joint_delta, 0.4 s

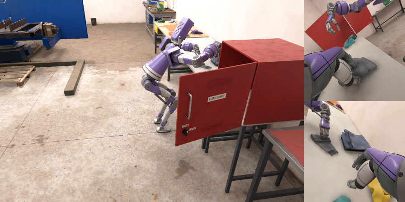R joints 146 73 -86 106 113 -69 -14, 510 -245 993, 6 7 -100, 64 76 9, 42, tips 15 18 125, 21 75 125, 4 75 126, -12 76 122. L joints 93 64 -60 109 124 -58 -61, 464 134 822, 2 -35 -94, -3 94 -35, 28, tips 15 -27 124, 21 -70 125, 4 -72 125, -13 -70 122. Torso joints 261. Base. Camera -488 -2308 1742, 13 86 -50, 99 -15 0

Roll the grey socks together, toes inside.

R500500500500500500500501t500500500i500500500m500500500r500500500 L473498515488538510458472t501484497i500510498m500505499r500504500 B500500500
